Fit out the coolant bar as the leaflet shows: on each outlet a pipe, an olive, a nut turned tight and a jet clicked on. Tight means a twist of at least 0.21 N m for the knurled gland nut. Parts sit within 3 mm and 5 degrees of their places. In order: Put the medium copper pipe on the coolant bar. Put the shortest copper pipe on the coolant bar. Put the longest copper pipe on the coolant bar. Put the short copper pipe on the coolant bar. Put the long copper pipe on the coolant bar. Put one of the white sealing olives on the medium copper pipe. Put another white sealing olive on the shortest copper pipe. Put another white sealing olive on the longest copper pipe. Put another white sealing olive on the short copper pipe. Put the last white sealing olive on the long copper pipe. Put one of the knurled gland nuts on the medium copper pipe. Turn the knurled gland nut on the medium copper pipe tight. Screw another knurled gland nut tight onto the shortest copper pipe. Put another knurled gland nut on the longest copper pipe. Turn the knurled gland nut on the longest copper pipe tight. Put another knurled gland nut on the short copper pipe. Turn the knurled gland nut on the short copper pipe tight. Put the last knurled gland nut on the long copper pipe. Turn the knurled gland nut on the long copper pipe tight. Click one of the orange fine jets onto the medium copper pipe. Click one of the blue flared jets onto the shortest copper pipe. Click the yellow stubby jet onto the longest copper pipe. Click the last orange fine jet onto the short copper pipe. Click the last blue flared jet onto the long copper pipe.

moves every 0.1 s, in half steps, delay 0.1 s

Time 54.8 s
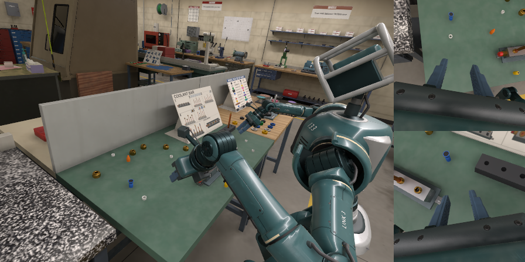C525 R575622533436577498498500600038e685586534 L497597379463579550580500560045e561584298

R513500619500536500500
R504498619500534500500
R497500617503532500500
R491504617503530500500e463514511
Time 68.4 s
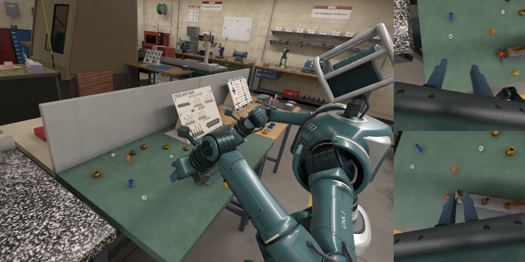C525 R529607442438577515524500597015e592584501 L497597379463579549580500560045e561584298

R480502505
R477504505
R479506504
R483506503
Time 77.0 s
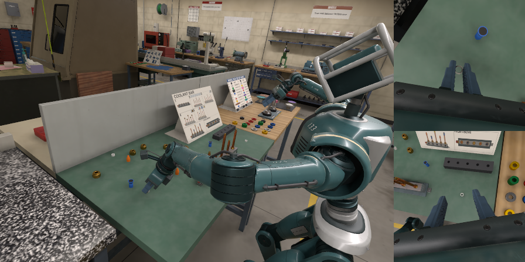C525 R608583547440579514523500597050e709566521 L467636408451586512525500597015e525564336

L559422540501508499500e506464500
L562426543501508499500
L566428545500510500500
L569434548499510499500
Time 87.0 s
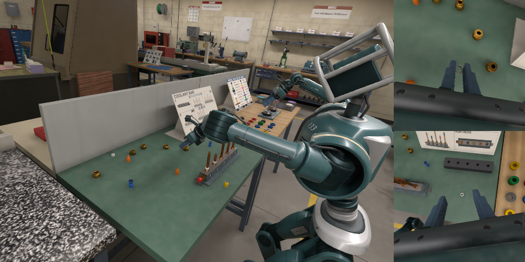C525 R608583547440579514523500597050e709566521 L497625476445576533551500586015e523557387

L575434471500520500500e505448456
L575436471499520499500
L577436473499522499500
L578436474499522499500
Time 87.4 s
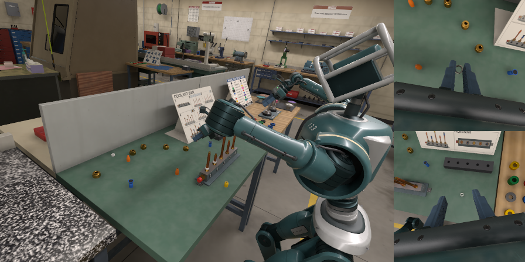C525 R608583547440579514523500597050e709566521 L513611470450576541563500578015e523547377

L582438478500520500500e515458472
L587444483500520500500
L591458496500518500500
L589474508499516499500
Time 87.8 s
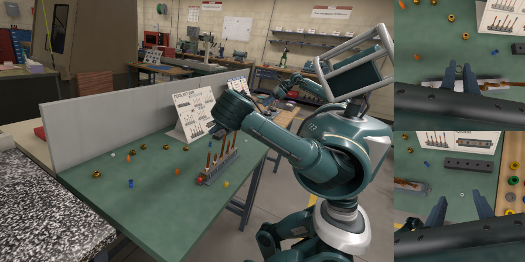C525 R608583547440579514523500597050e709566521 L530598465457576548574500567015e526538371

L576498518499514499500
L555514516500510500500
L530514510
hold
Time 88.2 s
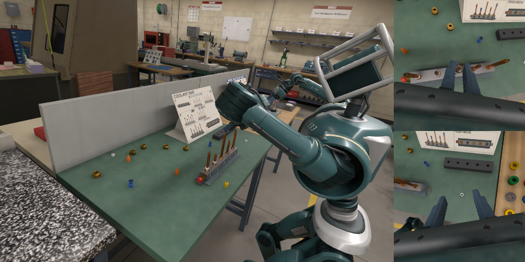C525 R608583548440579514523500597050e709566521 L546596468461577551580500560015e528536377

hold
hold
hold
L491506508e503498506
L484512518
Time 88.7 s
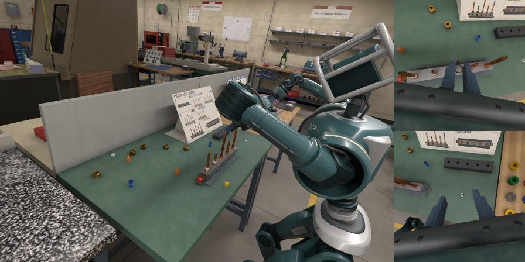C525 R608583547440579514523500597050e709566521 L547597468462577552580500559015e528536379

L484512518
L489510514
L493508507
L497510503
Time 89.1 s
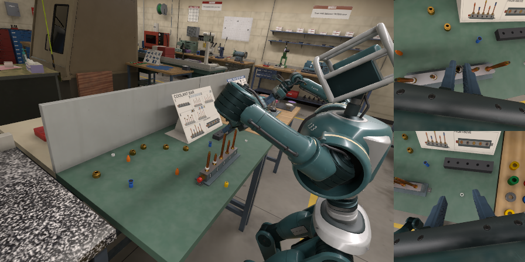C525 R608583547440579514523500597050e709566521 L544599472462577552580500559015e528537381

L500512500
L501514499
L500518500
L500518500
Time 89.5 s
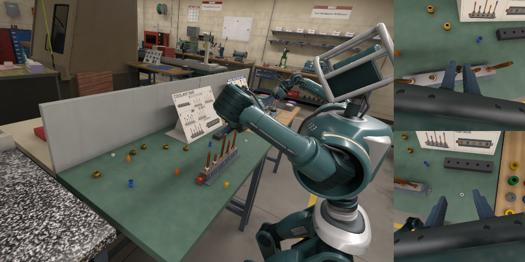C525 R608583547440579514523500597050e709566521 L544602472462577552580500559015e528538381

L500512500
hold
hold
hold
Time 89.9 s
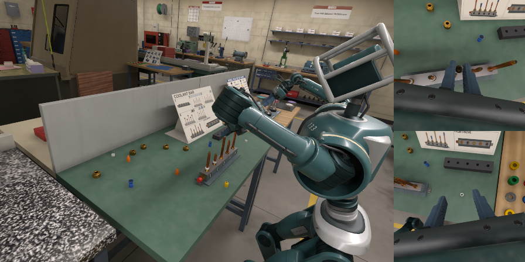C525 R608583547440579514523500597050e709566521 L544604472462576552580500559015e527540382

L500528500
L500556500
L500576500e491536523
L500580500e493538524
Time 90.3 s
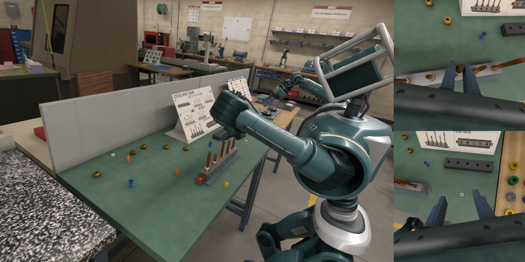C525 R608583547440579514523500597050e709566521 L544612472462577552580500559015e526543384

L500580500
L500576500
L500564500
L500548500
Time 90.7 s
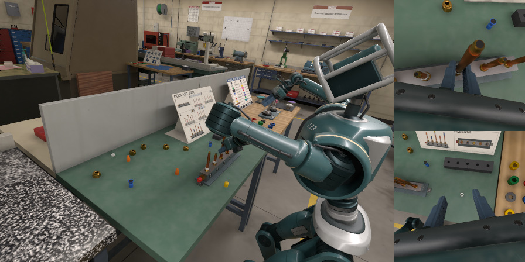C525 R608583547440579515523500597050e709566521 L544628472462577552580500559015e524552388

L499524501
L499508501
hold
hold
R499500501500500500486 L497506500497500500535
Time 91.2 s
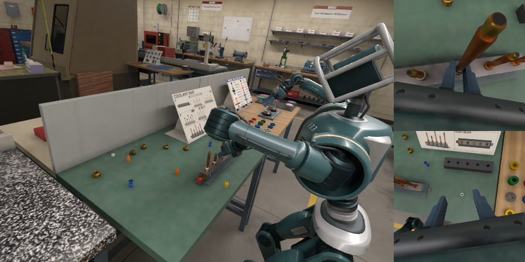C525 R608583547440579515523500597050e709566521 L544632472462576552580500559015e523557390

Le503496506
hold
hold
L501500501
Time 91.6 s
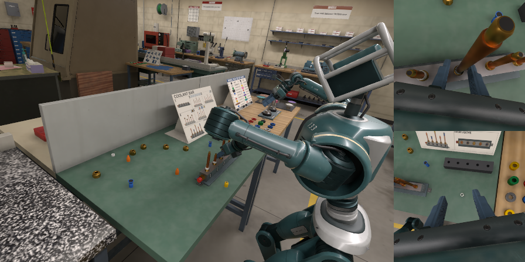C525 R608583548440579515523500597048e709566521 L544633472462577551580500559039e524556390

hold
hold
hold
R497516500499500499500 L504486490
R492540500 L516464473
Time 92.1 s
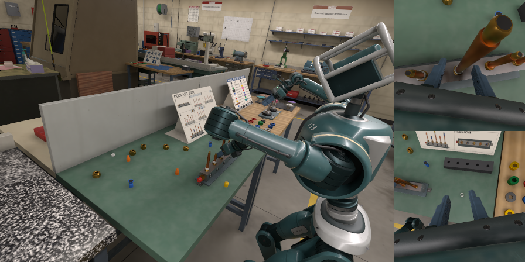C525 R608583548440579515523500597036e709566521 L544633472462577551580500559050e524557391

R486566500499500496500 L517436461e499456462
R483584500497500494500 L508416453e502438442
R479594498499500493500 L494404453e507432427
R479596498499500493500 L484400457e508438417
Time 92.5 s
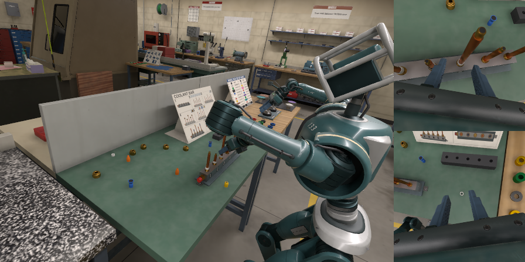C525 R605595548443581513523500597036e708566521 L547621465462577551580500559050e524548383

R480596500499500493500 L477400456e511448408
R480596500499500493500 L471402453499500499500e515458404
R480596500499500493500 L465410444e517474394
R483594500499500493500 L461418434e517490388
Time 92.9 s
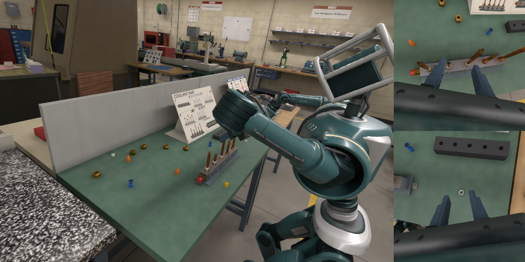C525 R601616548447584513523500597036e704568525 L542600455462577551580500559050e527537364

R486584500497500494500 L456430426499500499500e518508387
R492568500499502496500 L452442419e521526384
R494546500 L447460412e526544386
R499520499 L443474407e530556393
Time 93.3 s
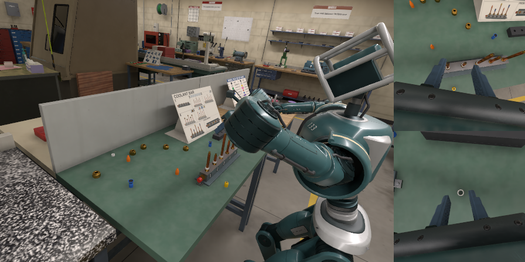C525 R598634548451586512524500597036e698572529 L533585440463577551581500559050e531538340

L442484406499498499500
L442494406
L442500403497500500500
L442504403497500500500
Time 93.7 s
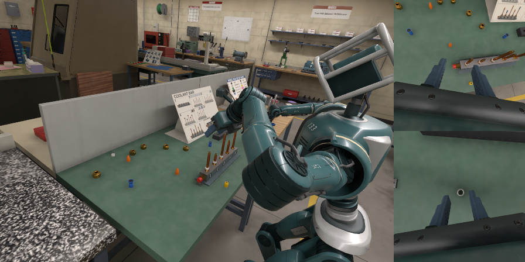C525 R598637547451586512524500597036e697573529 L522580420463578551580499560050e538552318

L442504403
L440506404
L442508406497498500500
L445508406
